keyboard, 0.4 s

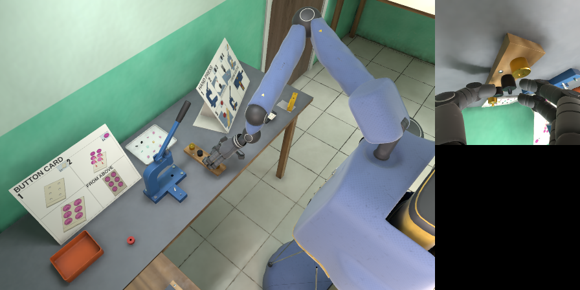R -73 1195 884, -70 71 8, -32 -21 -92, 40, tips 0 -32 159, 15 30 160, -15 30 160. Camera 1238, -2 78 63, 100 3 0

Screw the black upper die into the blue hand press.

> a6 f6 x2 thumb 0 0 1 index 0 -1 1 middle 0 -1 1
